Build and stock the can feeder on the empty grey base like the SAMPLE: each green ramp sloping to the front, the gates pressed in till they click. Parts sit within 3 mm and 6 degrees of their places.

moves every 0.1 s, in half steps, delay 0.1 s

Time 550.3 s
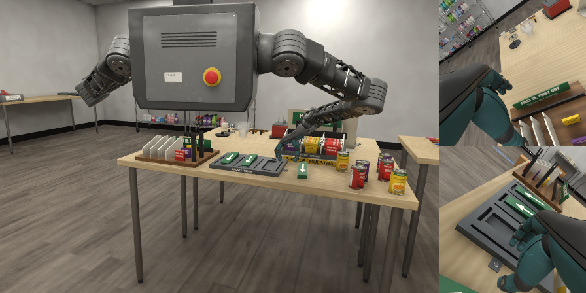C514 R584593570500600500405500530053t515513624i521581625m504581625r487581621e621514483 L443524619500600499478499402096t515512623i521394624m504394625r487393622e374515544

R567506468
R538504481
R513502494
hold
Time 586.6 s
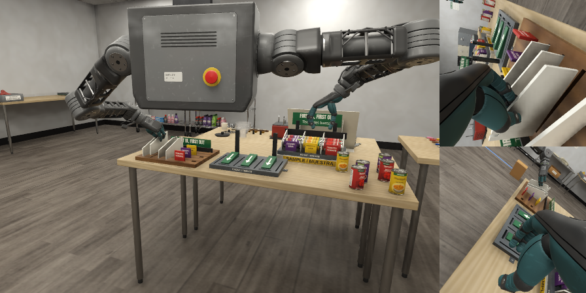C514 R602548536501600499406501535048t515515624i521579626m504579625r487579622e627479445 L421583630525577558408500539000t515460623i524447625m506447625r490460560e370527529

L502500499502500499500
L500500500r500499498
hold
L500478500
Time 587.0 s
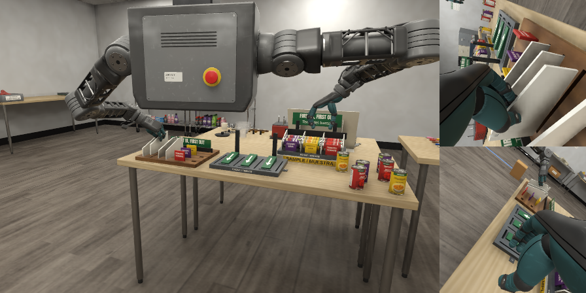C514 R602548536501600499406501535048t515515624i521579626m504579625r487579622e627479445 L421583630525577559408500539000t515460623i524447625m506447625r490458557e370528529

L501442502r500499499
L503406501
L510390496e471454499
L534406486
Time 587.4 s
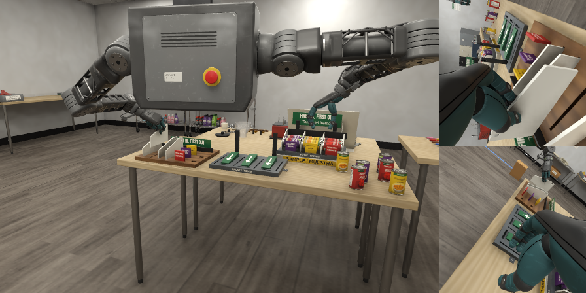C514 R602548536501600499406501535048t515515624i521579626m504579625r487579622e627479445 L422567630525577559408500539000t515460623i524447625m506447625r490457556e365522529

L571440474
L600478463
L614500459
L613512458501502497500
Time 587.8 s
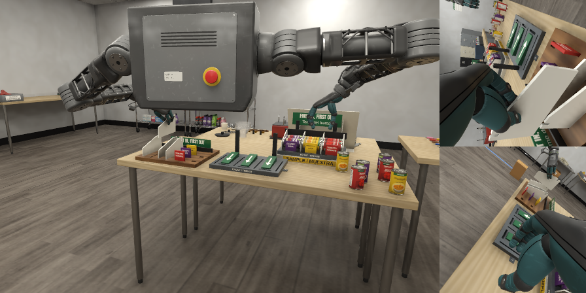C514 R602548536501600499406501535048t515515624i521579626m504579625r487579622e627479445 L439560624525577559408500539000t515460623i524447625m506447625r490457556e365520529

L611514459
L614514459e526522515
L614514459
L614514459
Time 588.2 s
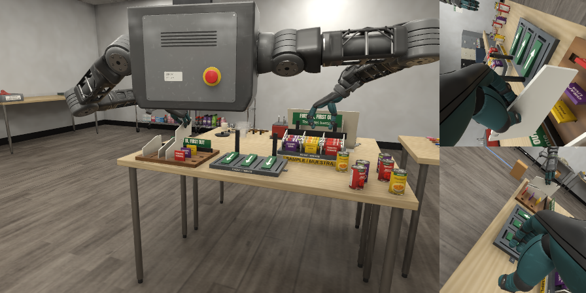C514 R602548536501600499406501535048t515515624i521579626m504579625r487579622e627479445 L461562615526576559408501539000t515460623i524447625m506447625r490457556e370525531

L611516459501502497500
L611514459
L611514459
L614512459
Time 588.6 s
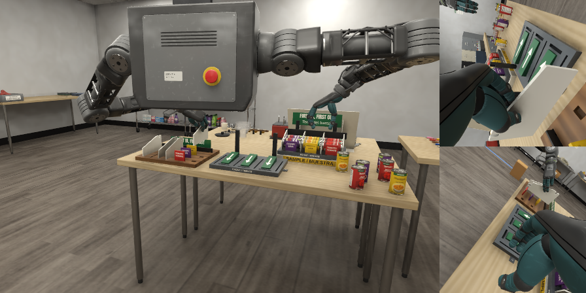C514 R602548536501600499406501535048t515515624i521579626m504579625r487579622e627479445 L481565608527576559408501540000t515460623i524447625m506447625r490457556e377531534

L614514459
L613514458501502497500
L611514459
L611514459
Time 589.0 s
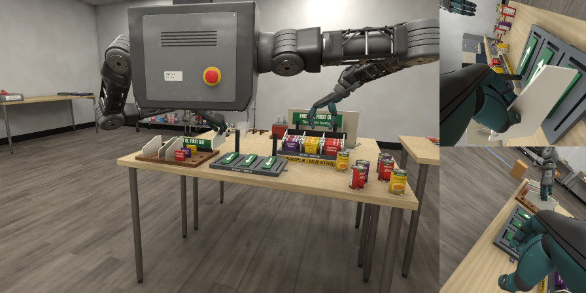C514 R602548536501600499406501535048t515515624i521579626m504579625r487579622e627479445 L503568600528575559409502541000t515460623i524447625m506447625r490457556e390538538

L611514459
L613514458
L611514459502500499500
L611514459
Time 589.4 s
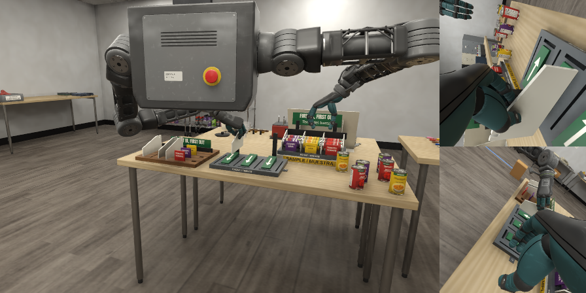C514 R602548536501600499406501535048t515515624i521579626m504579625r487579622e627479445 L526571592528575559409502541000t515460623i524447625m506447625r490457556e407545540

L611514459501502497500
L613514458
L611514459
L608514458
